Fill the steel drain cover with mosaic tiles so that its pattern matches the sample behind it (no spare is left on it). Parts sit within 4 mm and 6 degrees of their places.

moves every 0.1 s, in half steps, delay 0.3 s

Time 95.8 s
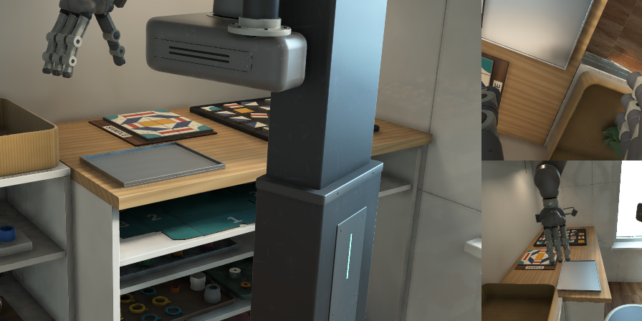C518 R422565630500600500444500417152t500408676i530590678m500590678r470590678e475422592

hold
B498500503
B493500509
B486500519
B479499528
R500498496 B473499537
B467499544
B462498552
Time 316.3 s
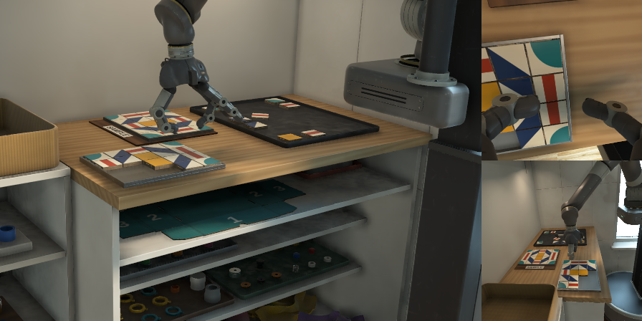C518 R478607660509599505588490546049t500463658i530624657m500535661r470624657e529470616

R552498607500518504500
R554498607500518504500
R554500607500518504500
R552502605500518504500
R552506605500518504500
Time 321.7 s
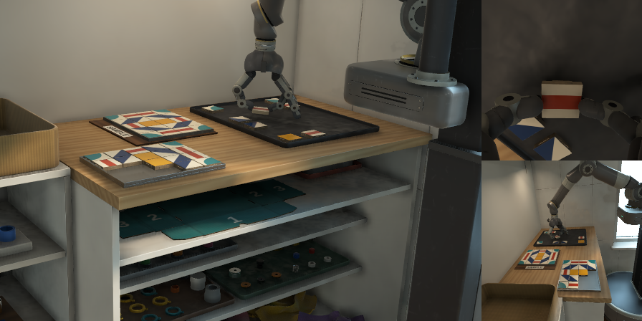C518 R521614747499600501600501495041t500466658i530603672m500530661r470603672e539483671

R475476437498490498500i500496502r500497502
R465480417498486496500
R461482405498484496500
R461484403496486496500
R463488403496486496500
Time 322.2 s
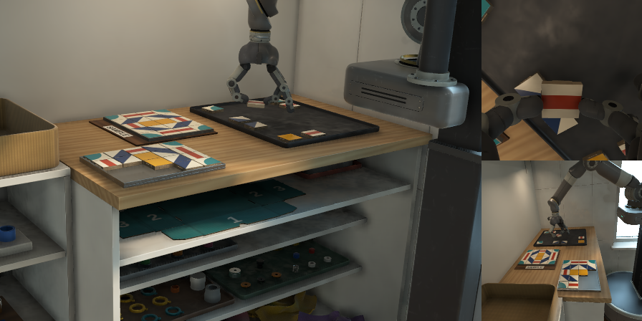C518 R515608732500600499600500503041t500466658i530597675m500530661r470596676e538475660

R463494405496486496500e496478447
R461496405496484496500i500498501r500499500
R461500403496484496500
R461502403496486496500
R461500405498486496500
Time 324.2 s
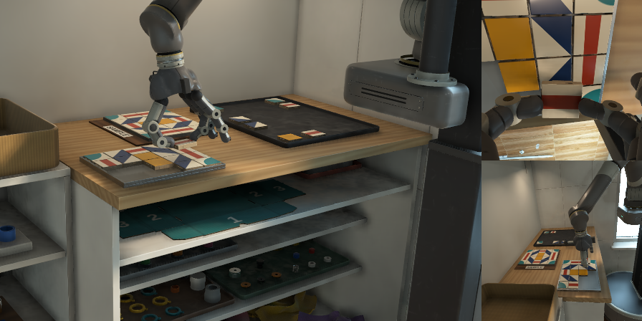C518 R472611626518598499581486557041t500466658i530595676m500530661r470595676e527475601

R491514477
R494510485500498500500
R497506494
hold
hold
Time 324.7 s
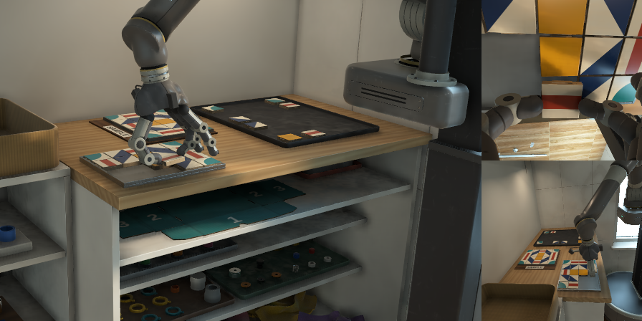C518 R468615615519598500578485561041t500466658i530595676m500530661r470595676e525480597

hold
R500500500
hold
R502504500
R504506500
R504510500
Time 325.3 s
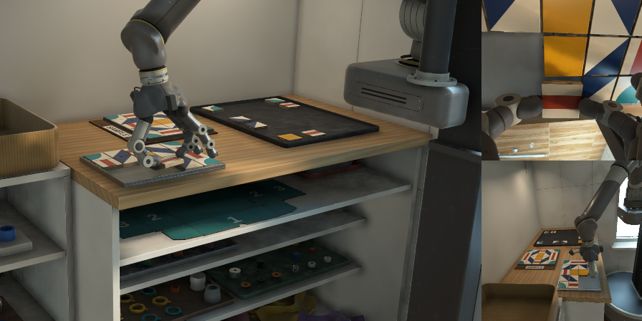C518 R468616615519598500578485561041t500466658i530595676m500530661r470595676e525480597

R502510500
R500510500
R498506500502498500500
R498504500
R498502502
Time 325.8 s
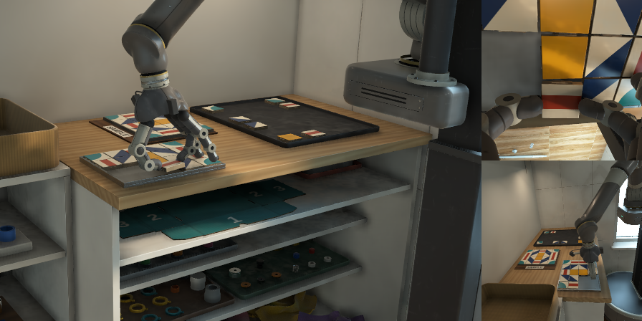C518 R468618615519598500578485561041t500466658i530595676m500530661r470595676e524482597

R500502504504500504500
R502504502509500507500
R502504498511498509500
R502504496509498509500
R502502500505498507500
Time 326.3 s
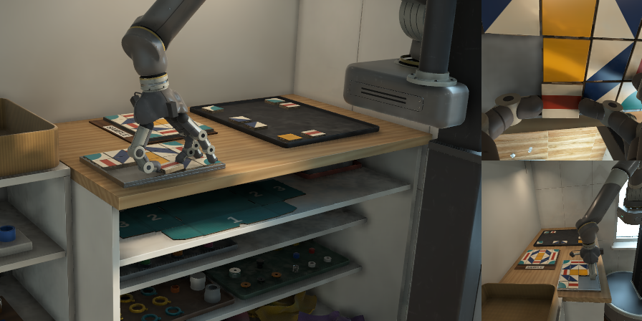C518 R468619616517599505578484561041t500466658i530595676m500530661r470595676e525482594

R504500502
hold
hold
hold
R500502500t500504499m500493498
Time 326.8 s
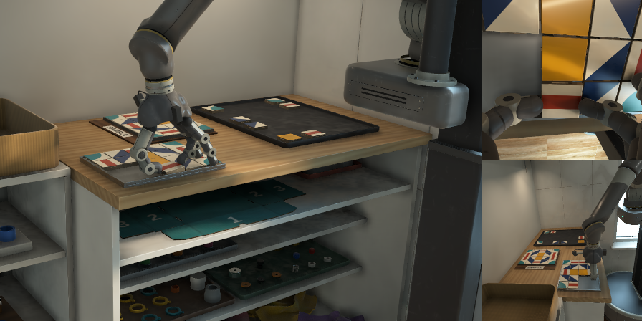C518 R469619616512599510578484561041t500466658i530595676m500530661r470595676e527481590

Rt500499500i500499500m500499500
Rt500498500i500499500m500502500
Rt500497500i500500501m500503500
Rt500496501i500500501m500505500
Rt500497500i500499500m500504500
Ri500500499
Ri500499500
R500498500
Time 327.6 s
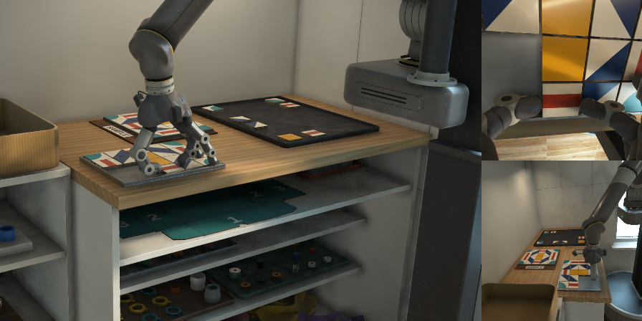C518 R468619616512599510578484561047t500463659i530596676m500533661r470595676e527481590

R500496500
R500492500i500498501
R500488500i500499501
R503482506i500511495r500511494
R506476515t500501500i500519489r500520489
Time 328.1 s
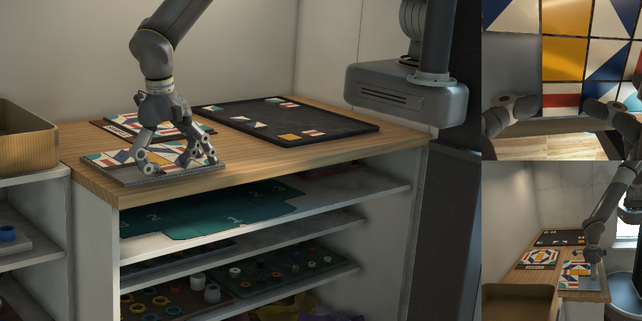C518 R468619616512599510578485561050t500462658i530595676m500535661r470595676e527480590

R510472533r500520488
R516472554498502502500i500515490r500517488
R523474577i500513490r500511491
R532476600498502502500m500500499r500508494
R537480613498502504500i500504496
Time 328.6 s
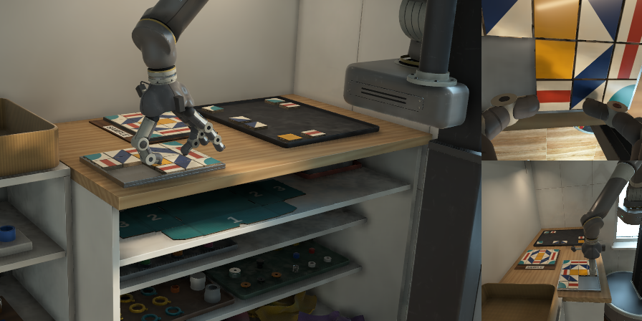C518 R470614619512599509578485561050t500462658i530610668m500535661r470612667e529476592

R537482617498500504500i500503497r500502499
R537486615498500504500i500503497
R537490615498502504500
R537494615498502504500i500503497r500501499
R537496615i500506494
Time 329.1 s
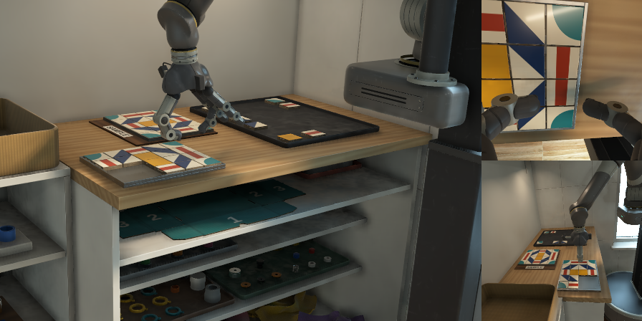C518 R479607650508599506579490561049t500462658i530619662m500535660r470624657e533467612

R537500615498502502500i500507494
R535502615498502504500
R535504615498502504500i500505496
R537508615498500504500i500503497
R537512615498500504500
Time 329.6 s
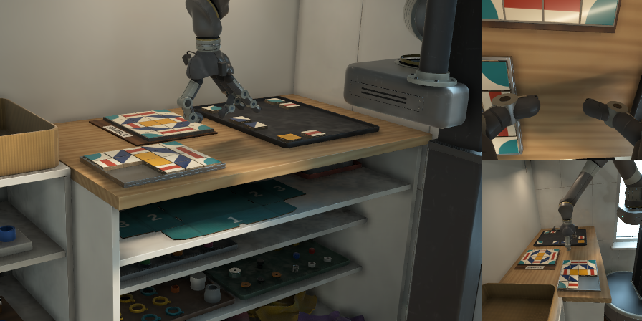C518 R490606681505600503580494560049t500463658i530621661m500535660r470623658e534466633

R537514615498502504500i500501499
R533516609500502504500
R532516602500502504500
R528516586500502504500
R522518567500500504500
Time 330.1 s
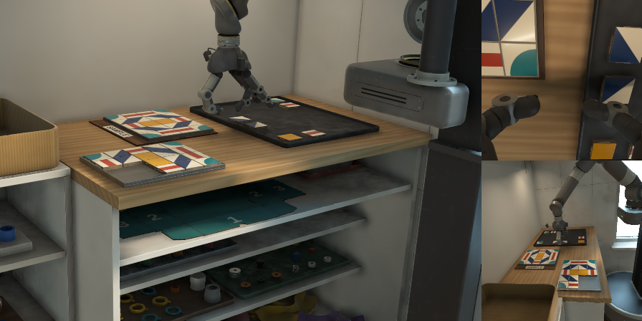C518 R500609713502600500580498559049t500463658i530625657m500535660r470623658e537472655

R515516546
R509512529
R504510517
R503506508
R502504502
